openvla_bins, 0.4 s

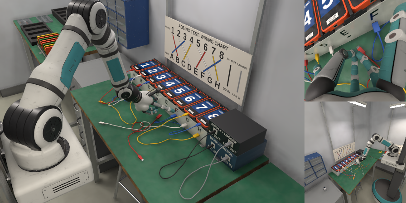R 15 34 1373, 56 35 75, -53 85 0, 0, tips 0 -7 147, 110 -35 132, 7 6 148, -6 5 150, -109 -35 133. Base. Camera 861, -1 -82 -57

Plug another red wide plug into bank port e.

132 138 128 127 114 119 11 128 125 129 128 128 128 130 130 128 126 131 128 126 128 126 128 128 128
